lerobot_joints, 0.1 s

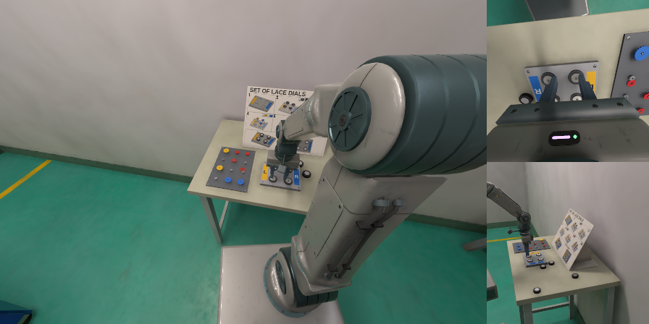R joints -6 4 -8 131 0 45 11, 397 -12 54, 0 -1 -100, 23 97 0, 41. Torso joints 422. Base. Camera 2 147 582, 67 -3 -74, -4 -100 0
{"j1.pos": -5.7, "j2.pos": 3.9, "j3.pos": -7.7, "j4.pos": 131.4, "j5.pos": 0.3, "j6.pos": 44.6, "j7.pos": 11.2, "grip.pos": 37, "t1.pos": 421.9, "forward.pos": 0.0, "left.pos": 0.0, "turn_left.pos": 0.0}

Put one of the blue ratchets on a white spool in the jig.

{"j1.pos": -10.7, "j2.pos": 4.3, "j3.pos": -3.8, "j4.pos": 130.7, "j5.pos": 0.1, "j6.pos": 44.8, "j7.pos": 20.3, "grip.pos": 37, "t1.pos": 421.9, "forward.pos": 0.0, "left.pos": 0.0, "turn_left.pos": 0.0}
